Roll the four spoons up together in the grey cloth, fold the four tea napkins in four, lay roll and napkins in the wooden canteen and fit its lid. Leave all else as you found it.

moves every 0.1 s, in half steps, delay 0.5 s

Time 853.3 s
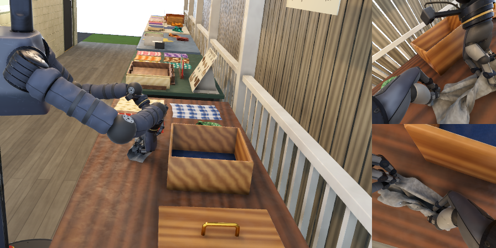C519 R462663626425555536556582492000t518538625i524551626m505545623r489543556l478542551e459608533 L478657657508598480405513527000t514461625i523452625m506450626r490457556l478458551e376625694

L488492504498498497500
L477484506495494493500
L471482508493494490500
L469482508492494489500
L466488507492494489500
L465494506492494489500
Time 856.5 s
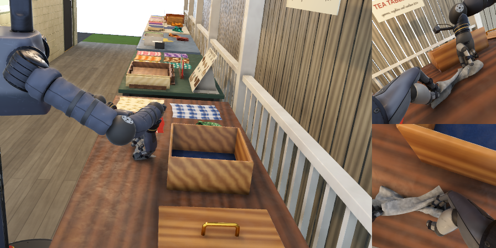C519 R463662622429560536562578492030t515524624i524571625m506568625r490541565l479539558e459607528 L452660660545583468414550510000t514461625i523452625m506450626r490457556l478458551e334623699

R512470516496492474500
R511472529495490476500m500499500
R509482540495486479500
R505490548496482483500
R503494552497480485500
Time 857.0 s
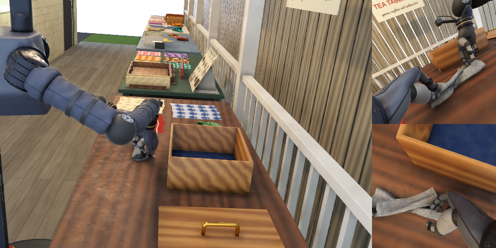C519 R465660618437569535571570490031t515524624i523571625m506571626r490541566l478539559e460604524 L452660660545584468414550510000t514461625i523452625m506450626r490457556l478458551e334623699

R503498552496482488500e504484554
R501498543499486491500
R502498530498488494500
R502498516
hold
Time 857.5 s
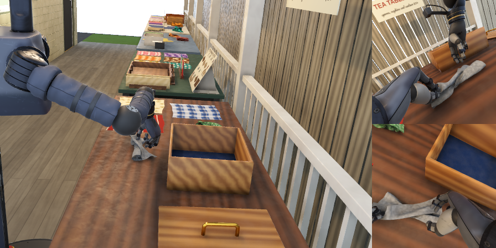C519 R469654626451584524586551498031t515524624i524570625m506570625r490541566l478539559e463600533 L452660660545584468414550510000t514461625i523452625m506450626r490457556l478458551e334623699

hold
hold
hold
hold
hold
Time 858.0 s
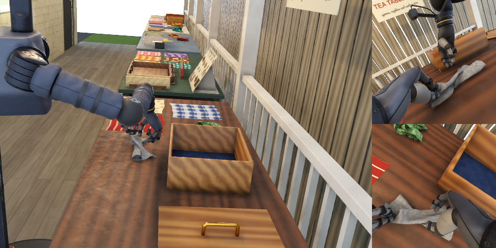C519 R470653636455588516589544508031t515524624i524570625m506569625r490541566l478539559e464597544 L452660661545584468414550510000t514461625i523452625m506450626r490457556l478458551e334624699

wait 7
R500500500
R500500500502498499500t500499500i500501500m500501500
R501502494501490494500
R503502488501482487500
R504502485500476483500
R504504485499474481500
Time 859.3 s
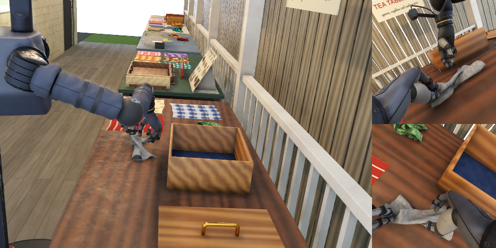C519 R470653636455588517589544508031t515524624i524570625m506569625r490541566l478539559e464597544 L452660660545584468414550510000t514461625i523452625m506450626r490457556l478458551e334624699

R504504485502474482500
R504502485502472482500
R503502483500472483500
R503504483500474483500
R504504485500474480500e504490478
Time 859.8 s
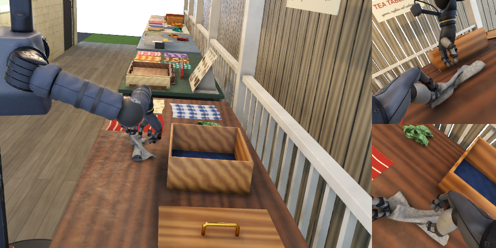C519 R471654633462592511591535522032t515523624i524571625m506570625r490541566l478539559e464597541 L452660660545584468414550510000t514461625i523452625m506450626r490457556l478458551e334624699

R504504485500472480500e504488475
R503504483502472482500e501494474
R504506482500474483500e500496473
R504512482500474483500e500498476
R504518485500476483500e498500477
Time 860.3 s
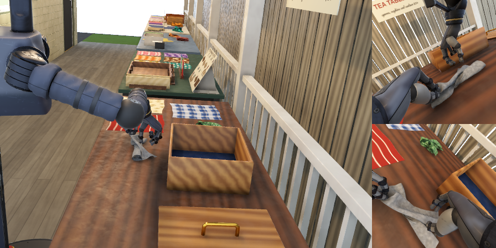C519 R472656628478597503587519545032t515523624i524571625m506570625r490541566l478539559e465595535 L452660660545584468414550510000t514461625i523452625m506450626r490457556l478458551e334624699

R503522490501484487500
R501524494501492494500
R500526497
R502524499
R500522500
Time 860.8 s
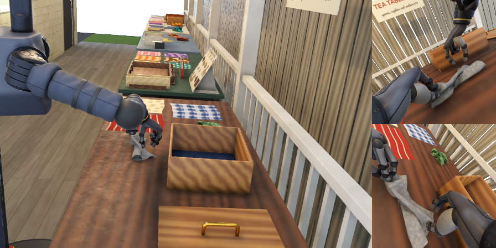C519 R474658623495600500574504567032t515523624i524571625m506570625r490541566l478539559e465593528 L452660660545584468414550510000t514461625i523452625m506450626r490457556l478458551e334623699

R500520500
R501512502
hold
hold
hold
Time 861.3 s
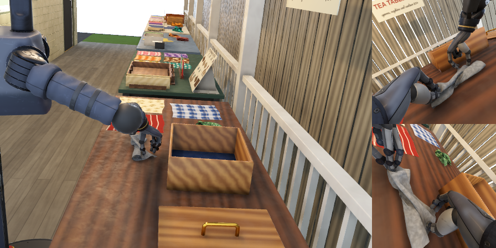C519 R475665622499600500571501571032t515523624i524571625m506570625r490541566l478539559e464596526 L452660660545584468414550510000t514461625i523452625m506450626r490457556l478458551e334623699

hold
R499502498
hold
R500502500
R500502500
R500504500
hold
Rm500501500
